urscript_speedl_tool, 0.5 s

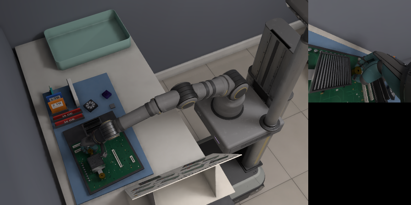R -298 1337 704, 0 100 0, -98 0 21, 16, tips 11 24 104, 20 53 105, 4 51 105. Base. Camera 1398, -2 81 58, 100 2 0

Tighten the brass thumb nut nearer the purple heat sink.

speedl(in_tool([0.000, -0.001, -0.001, 0.00, 0.00, 0.00]), a=5)
rq_move(158)
set_thumb([-0.003, -0.029, 0.003])
set_index([0.000, 0.024, 0.003])
set_middle([0.000, 0.026, 0.003])
set_base([0.000, 0.000, 0.000])
